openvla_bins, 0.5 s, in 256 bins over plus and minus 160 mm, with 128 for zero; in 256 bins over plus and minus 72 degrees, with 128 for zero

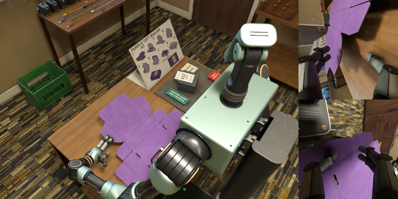R 173 256 1313, -46 87 18, -45 -5 -89, 51, tips 0 -35 146, 12 33 147, -12 33 147. L -206 241 1264, 50 -29 82, -24 86 46, 90, tips 0 54 145, 12 -53 147, -12 -53 147. Base. Camera 2010, 0 -64 -77

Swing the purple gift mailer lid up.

128 125 125 128 128 128 107 128 128 128 128 128 128 128 128 128 171 88 162 128 126 125 183 128 128 128 128 128 128 128 128 128 128 128 128
